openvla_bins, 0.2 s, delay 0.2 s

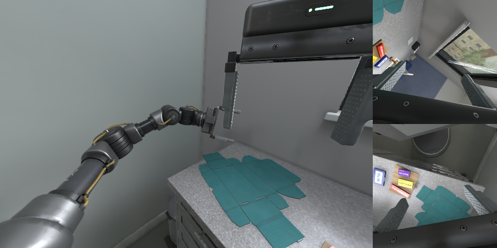R 116 1 156, 0 94 34, -92 -13 36, 110. L 194 8 508, 94 22 -28, 24 -97 5, 110. Base. Head 22 20. Camera 461, 0 -94 -34

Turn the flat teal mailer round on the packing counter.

128 128 128 128 128 128 255 131 147 140 95 88 158 255 128 128 128 128 128
